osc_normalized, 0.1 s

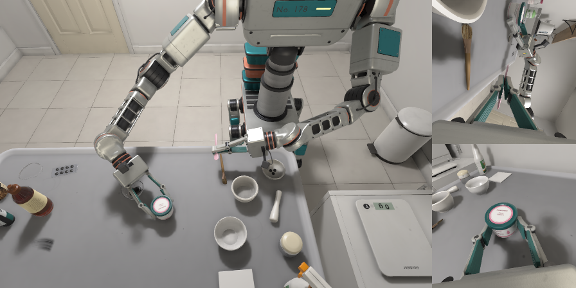R 705 -501 32, 59 63 -51, 73 -68 0, 61. L 516 -311 84, 0 -96 -28, 0 -28 96, 3. Camera 1015 -304 790, -60 -1 -80, 0 100 -1

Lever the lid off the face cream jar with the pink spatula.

[-0.100, 0.097, 0.014, -0.003, -0.001, 0.112, 0.28, 0.000, 0.000, 0.000, 0.000, 0.000, 0.000, 1.00]
